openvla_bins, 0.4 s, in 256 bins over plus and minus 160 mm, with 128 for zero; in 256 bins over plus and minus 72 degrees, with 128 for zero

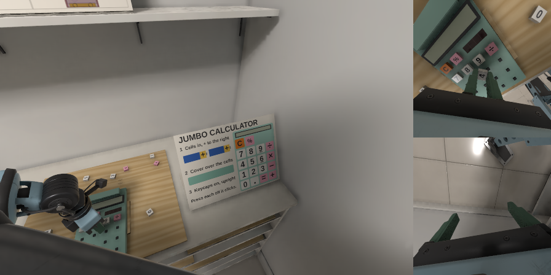R 332 845 541, 0 75 66, -64 -51 58, 110. L -356 293 544, 1 75 66, 83 36 -43, 19. Base. Head 12 41. Camera 1438, 0 -76 -66

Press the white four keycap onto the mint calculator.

128 128 128 128 128 128 255 94 140 116 129 166 160 0 128 128 128 128 128
